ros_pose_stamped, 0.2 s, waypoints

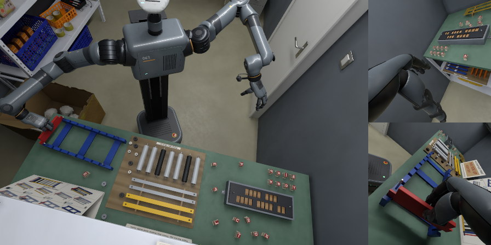R 150 -684 108, 6 -2 -100, 58 81 2, 6, tips 16 35 123, 24 57 125, 6 58 124, -13 42 57. L 399 442 324, 0 0 -100, -90 -43 0, 96, tips 17 13 122, 29 -106 123, 6 -107 125, -18 -107 121. Base. Camera 788 -160 1178, -38 21 -90, 31 95 9
right_pose: {position: {x: 0.1495, y: -0.6844, z: 0.1076}, orientation: {x: 0.307, y: 0.951, z: 0.000, w: 0.034}}
right_gripper: {position: 0.0060}
right_thumb: {thumb_x: 0.0165, thumb_y: 0.0349, thumb_z: 0.1231}
right_index: {index_x: 0.0244, index_y: 0.0573, index_z: 0.1248}
right_middle: {middle_x: 0.0056, middle_y: 0.0575, middle_z: 0.1241}
right_ring: {ring_x: -0.0135, ring_y: 0.0420, ring_z: 0.0573}
left_pose: {position: {x: 0.3992, y: 0.4421, z: 0.3244}, orientation: {x: -0.846, y: 0.533, z: -0.001, w: 0.000}}
left_gripper: {position: 0.0960}
left_thumb: {thumb_x: 0.0169, thumb_y: 0.0126, thumb_z: 0.1220}
left_index: {index_x: 0.0291, index_y: -0.1060, index_z: 0.1235}
left_middle: {middle_x: 0.0056, middle_y: -0.1069, middle_z: 0.1246}
left_ring: {ring_x: -0.0180, ring_y: -0.1070, ring_z: 0.1210}
base: {forward: 0.0000, left: 0.0000, turn_left: 0.000}

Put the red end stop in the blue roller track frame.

right_pose: {position: {x: 0.1471, y: -0.6833, z: 0.1014}, orientation: {x: 0.307, y: 0.951, z: -0.009, w: 0.032}}
right_gripper: {position: 0.0000}
right_thumb: {thumb_x: 0.0184, thumb_y: 0.0505, thumb_z: 0.1180}
right_index: {index_x: 0.0234, index_y: 0.0494, index_z: 0.1218}
right_middle: {middle_x: 0.0056, middle_y: 0.0513, middle_z: 0.1219}
right_ring: {ring_x: -0.0132, ring_y: 0.0412, ring_z: 0.0577}
left_pose: {position: {x: 0.3992, y: 0.4419, z: 0.3246}, orientation: {x: -0.846, y: 0.533, z: -0.001, w: 0.000}}
base: {forward: 0.0001, left: 0.0000, turn_left: 0.000}
